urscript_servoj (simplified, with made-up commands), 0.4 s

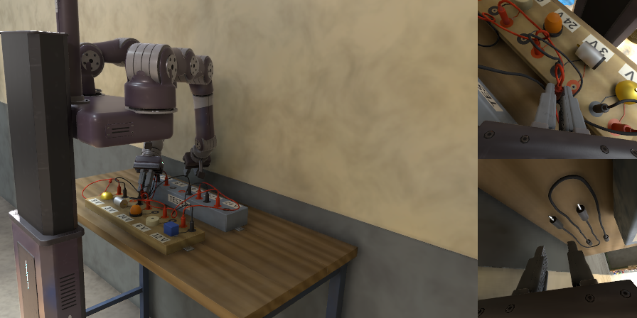R joints -30 89 -6 83 -52 -35 14, 481 165 890, 25 66 -71, -94 33 -2, 31. L joints 2 80 7 110 54 29 -23, 222 107 884, -51 -42 -75, -61 79 -3, 11. Torso joints 895. Base. Camera -512 -1049 1348, 70 67 -25, 70 -71 5
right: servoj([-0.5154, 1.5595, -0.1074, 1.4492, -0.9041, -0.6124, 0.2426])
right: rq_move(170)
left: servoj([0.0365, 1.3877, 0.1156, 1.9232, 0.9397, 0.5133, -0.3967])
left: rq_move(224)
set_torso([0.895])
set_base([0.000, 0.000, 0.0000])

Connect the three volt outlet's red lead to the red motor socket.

left: servoj([0.1143, 1.4394, 0.0925, 1.8955, 0.7649, 0.6216, -0.3007])
left: rq_move(254)
set_base([0.000, 0.000, 0.0002])
